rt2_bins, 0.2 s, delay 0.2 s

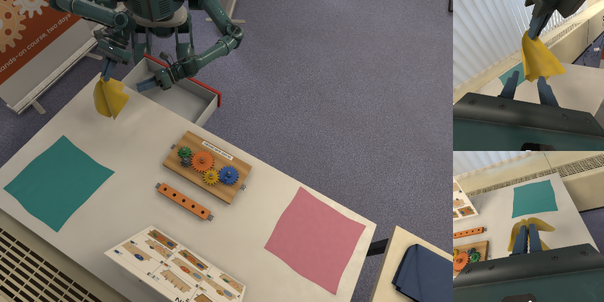R 610 -128 1075, 68 -44 -59, -55 -83 -1, 6. L 615 -12 1018, 34 -93 -14, -80 -21 -56, 39. Base. Camera 1345 231 1955, -42 8 -90, 6 100 6

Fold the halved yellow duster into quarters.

0 128 128 128 128 128 128 245 128 123 130 120 149 128 157 128 128 128
